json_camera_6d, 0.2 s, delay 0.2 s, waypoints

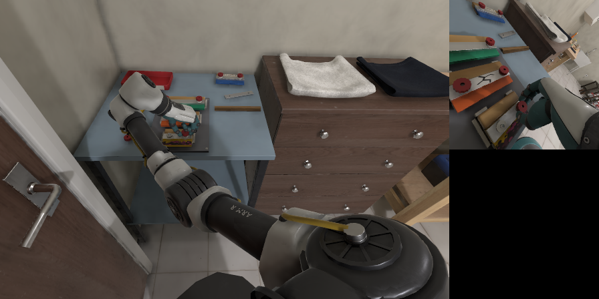R -136 -61 729, -3 68 73, 89 -31 33, 20, tips 15 30 124, 24 64 125, 6 64 125, -10 40 64, -21 39 58. Base. Head -39 44. Camera 556, 4 -68 -73
{"arm": {"position": [-0.136, -0.061, 0.729], "rotation": [-0.450, -0.664, 0.597, 0.892, -0.310, 0.328], "gripper": 0.020, "thumb": [0.015, 0.030, 0.124], "index": [0.024, 0.064, 0.125], "middle": [0.006, 0.064, 0.125], "ring": [-0.010, 0.040, 0.064], "little": [-0.021, 0.039, 0.058]}, "base": [0.000, 0.000, 0.000], "head": [-0.688, 0.771]}

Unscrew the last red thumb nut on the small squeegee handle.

{"arm": {"position": [-0.136, -0.061, 0.729], "rotation": [-0.924, -0.302, 0.234, 0.380, -0.665, 0.643], "gripper": 0.004, "thumb": [0.017, 0.047, 0.118], "index": [0.023, 0.054, 0.122], "middle": [0.006, 0.056, 0.121], "ring": [-0.010, 0.040, 0.060], "little": [-0.020, 0.039, 0.055]}, "base": [0.000, 0.000, 0.000], "head": [-0.670, 0.777]}
